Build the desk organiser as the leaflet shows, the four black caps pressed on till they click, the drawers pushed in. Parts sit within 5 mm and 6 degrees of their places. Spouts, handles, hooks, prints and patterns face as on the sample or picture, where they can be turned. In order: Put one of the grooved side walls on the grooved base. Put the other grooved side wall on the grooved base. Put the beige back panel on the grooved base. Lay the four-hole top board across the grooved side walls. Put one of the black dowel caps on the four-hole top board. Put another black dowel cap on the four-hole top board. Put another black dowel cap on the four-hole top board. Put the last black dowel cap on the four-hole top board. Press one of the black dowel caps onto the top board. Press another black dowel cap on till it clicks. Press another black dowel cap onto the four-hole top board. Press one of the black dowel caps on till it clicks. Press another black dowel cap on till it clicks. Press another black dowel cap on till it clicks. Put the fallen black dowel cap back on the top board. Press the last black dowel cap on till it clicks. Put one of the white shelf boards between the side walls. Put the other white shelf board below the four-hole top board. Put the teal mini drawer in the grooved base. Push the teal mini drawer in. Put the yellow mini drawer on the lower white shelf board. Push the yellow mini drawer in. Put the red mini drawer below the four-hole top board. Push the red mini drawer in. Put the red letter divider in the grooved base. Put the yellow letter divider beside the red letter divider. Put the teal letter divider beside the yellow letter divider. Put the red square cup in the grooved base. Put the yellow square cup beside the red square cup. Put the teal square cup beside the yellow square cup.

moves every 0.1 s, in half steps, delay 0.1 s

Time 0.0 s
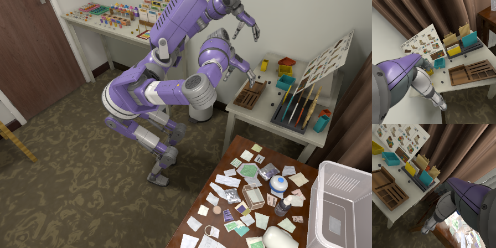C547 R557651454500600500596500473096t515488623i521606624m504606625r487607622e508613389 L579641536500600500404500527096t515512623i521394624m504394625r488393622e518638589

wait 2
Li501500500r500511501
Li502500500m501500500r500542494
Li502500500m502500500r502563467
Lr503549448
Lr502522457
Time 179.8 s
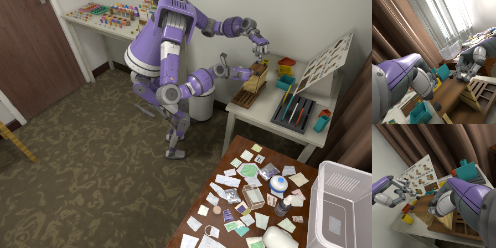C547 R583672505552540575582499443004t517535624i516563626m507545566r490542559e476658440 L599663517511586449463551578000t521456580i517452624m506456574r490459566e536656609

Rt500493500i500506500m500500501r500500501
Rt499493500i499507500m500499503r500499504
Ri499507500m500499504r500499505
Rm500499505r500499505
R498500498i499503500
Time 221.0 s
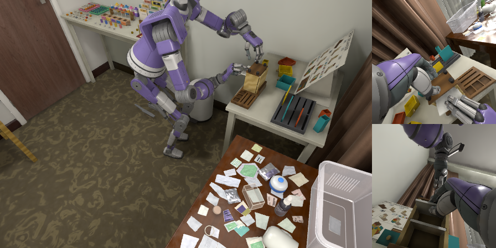C547 R584683522598499482498400494003t514536624i524554625m506555625r490543556e496685473 L588660516512599488430517569026t515474624i524433625m506433625r490459566e562656602

Rt500499500i500502500m500502500
Rt500498500i500503500m500503500
Rt500495500i500507500m500506500r500499502
Rr500499505
Rt501497500r500497506
Ri500502500r500498506
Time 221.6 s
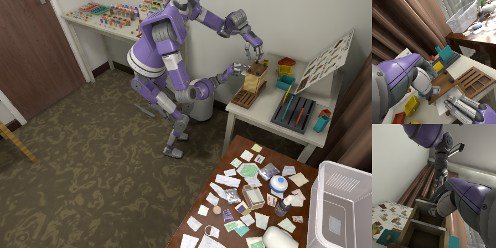C547 R584683522598499482498400494015t514531624i524561625m506561625r490542558e496685473 L588660516512599488430517569026t515474624i524433625m506433625r490459566e562656602

R495500503m500501500r500499505
R471500522e492504507
R447504538500502502500r500500502e481510512
R459514530497504514500
R483524513493504525500r500500501
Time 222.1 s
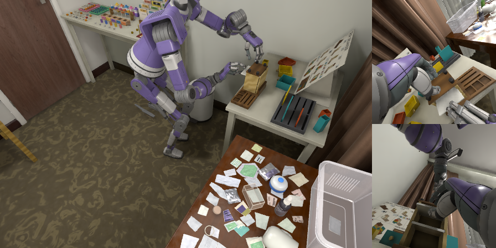C547 R578683526598499482498400494018t515531624i524563625m506563625r490540565e494686475 L588660516512599488430517569026t515474624i524433625m506433625r490459566e562656602

R505518495494502519500
R515508487
R525500481
R529500478
R532500476
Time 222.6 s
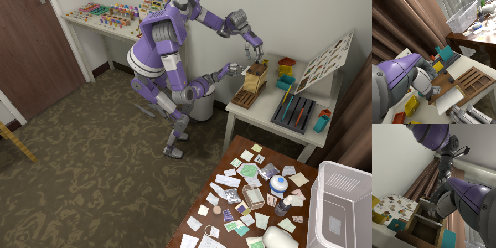C547 R579687525597511480510401497018t515531624i524563625m506563625r490540566e492686473 L588660516512599488430517569026t515474624i524433625m506433625r490459566e562656602

R531500478
R519500486
hold
hold
hold
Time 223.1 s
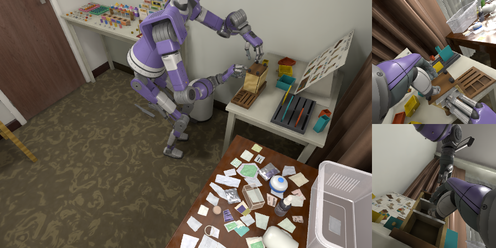C547 R585687521597511480510401497018t515531624i524563625m506563625r490540566e494685472 L588660516512599488430517569026t515474624i524433625m506433625r490459566e562656602

hold
R487500512
R475500519
R478500516
hold
hold
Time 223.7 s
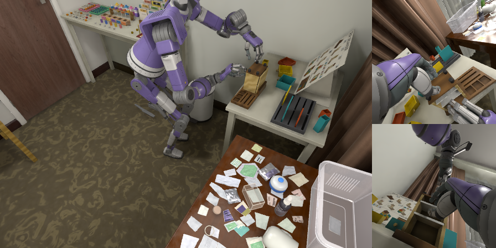C547 R581687524597511480510401497018t515531624i524563625m506563625r490540566e492686473 L588660516512599488430517569026t515474624i524433625m506433625r490459566e562656602

hold
R500502500 L500496500
Re501492504 L500488500e494502491
R500502500e502482509 L500480500e487498485
R500502500e501472513 L500472500e484490487
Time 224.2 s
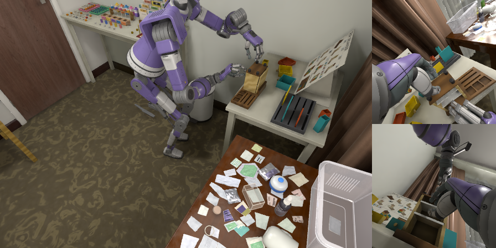C547 R581687524597510480510401497018t515531624i524563625m506563625r490540566e492685473 L588658516513598488430517569026t515474624i524433625m506433625r490459566e561656601

Re501468515 L500468500e486480489
Re501466516 L500464500500500498500e486476491
Re500466518 L500466500e486474491
R500500500e500468518 L500470500e486478491
Re501474515 L500476500e488482491
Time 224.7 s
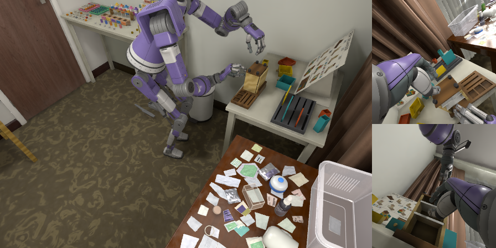C547 R581687524597510480510401497018t515531624i524563625m506563625r490540566e493677477 L588649516513598488430518569026t515474624i524433625m506433625r490459566e558651598

R500498500 L500486500500500502500e489492492
R500500500 L500496500e489502492
hold
hold
R500498500
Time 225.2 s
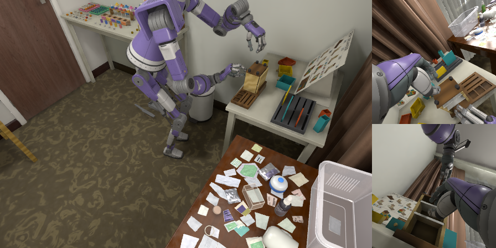C547 R581687524597511480510401497018t515531624i524563625m506563625r490540566e493673479 L588647516512599488430517569026t515474624i524433625m506433625r490459566e555650596

hold
R498498498500500502500 L502502500t500499500i500501500m500502500
R485494493501498513500 L529520506500498500500t500497500
R470486488502494527500 L563540513500494500500t501486497i499506499m500506498r500500498
R464482478503492535500 L577550520500494498500t500498500i500502500m500501500r500501500
R467480471503492535500 L581552523498494498500t501491498i500505499m500505498r500500499
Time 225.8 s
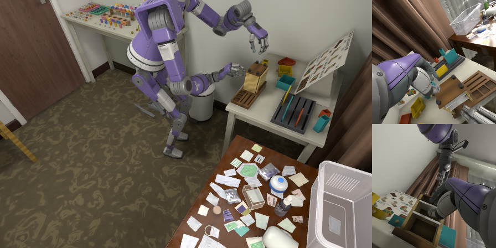C547 R578686522596521482520402497018t515531624i524563625m506563625r490540566e489672473 L595651517512599488428517568019t515469623i523435625m506436625r490459566e554650598

R475482464501492535500 L581552525498494498500t499505502i501499501m500498501r500500501
R480482459501492535500 L578554527
R483484456501492535500 L577554524498496498500
R488486452501490535500 L579556525i500499500
R492490451501490535500e492450433 L577556522t500501500
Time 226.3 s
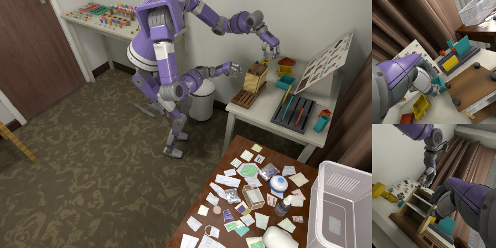C547 R571682513585552489552415498018t515531624i524563625m506563625r490540566e478665455 L616665524514598488426518565019t515470624i524436626m506436625r490460566e553651602

R494492450501490535500e500444433 L575558522498498498500
R499494447499490535500 L574562518
R499496445498490536500 L571568511
R504498444498488536500 L566572499499500496500
R506502442498488536500 L553576491
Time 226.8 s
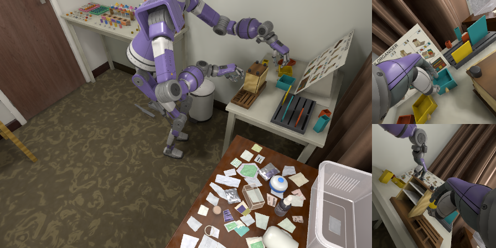C547 R569681500565576496576435504018t515531624i524563625m506563625r490540566e477650438 L635681529514598488425519563020t515471625i524436625m506436625r490460566e555649598

R510504443499486535500 L533550491
R514504444499486535500 L511520494
R520504445499486535500 L502500498
R527500448499484535500
R538488455501484535500
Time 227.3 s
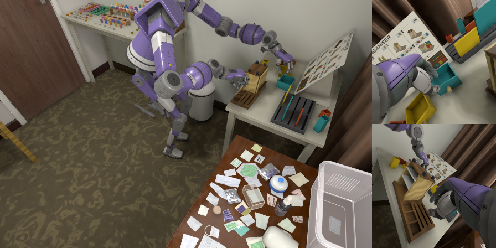C547 R571683485538592501591462516018t515531624i524563625m506563625r490540566e480632426 L643692527516598487425521563020t515471625i524436625m506436625r490460566e557648591

R542476466501486533500e551442490
R530478484502490521500
hold
hold
hold
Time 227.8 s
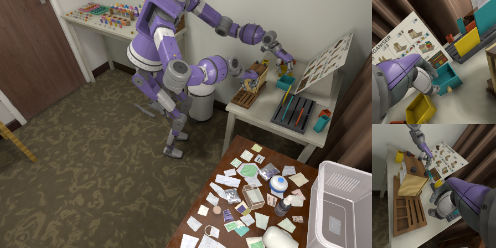C547 R578680478517598504595482526018t515531624i524563625m506563625r490540566e488621424 L643692527516598487425521563020t515471625i524436625m506436625r490460566e557647591

hold
R500500500
L500500500
hold
L500506500
L500516500
L500528500500500502500t501498500i500501500
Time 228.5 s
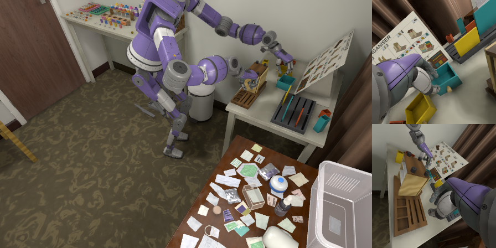C547 R578679478517598504595482526018t515531624i524563625m506563625r490540566e488621424 L643692527516598487425521563020t515471625i524436625m506436625r490460566e557647591

L500540500t501494498i499503499m500502499r500500499
L500538498t500495500i500504500m500504500r500500499
L500528500i500504500m500504500r501500500
L500512500t500498501i500503501m500504501r500500501
Lt500496500i500505500m500505500
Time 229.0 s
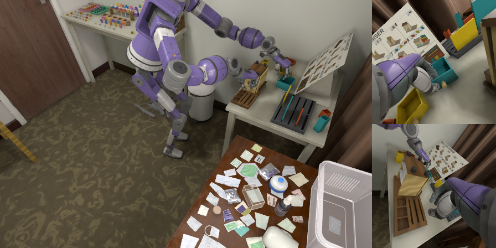C547 R578680478517598504595482526018t515531624i524563625m506563625r490540566e488621424 L643701527515598487425520563012t515466624i524439625m506439625r490460566e556648588

L500502500t500495500i500505500m500505500
L500502500t500495500i500506500m500505500
L500498500t500495500i500506500m500505500
L500490500t500498499i500502499m500501499
L500480500t501493497i499503498m500502498r500500499
